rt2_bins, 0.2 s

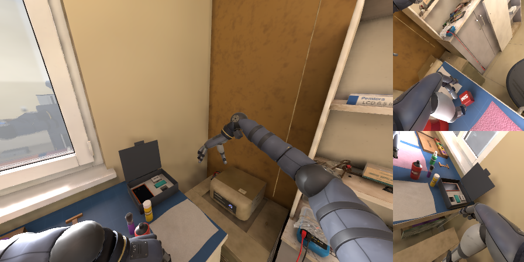R 655 -201 971, 0 0 -100, 31 95 0, 96, tips 15 -12 123, 21 106 124, 4 106 125, -13 107 122, -28 104 102. L 354 58 837, 7 4 -100, -19 98 3, 39, tips 15 -30 124, 21 -104 125, 4 -65 122, -10 -38 58, -21 -38 54. Base. Camera 142 -19 1307, 93 -19 -33, -20 -98 0

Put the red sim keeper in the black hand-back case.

0 128 128 128 128 128 128 0 128 128 128 128 128 128 128 128 128 128 128 128 128 128 128 128 128 128 128 128 128 135 128 128 128 128 128 128 128 121 130 128 128 128 128 128 128 128 128 128
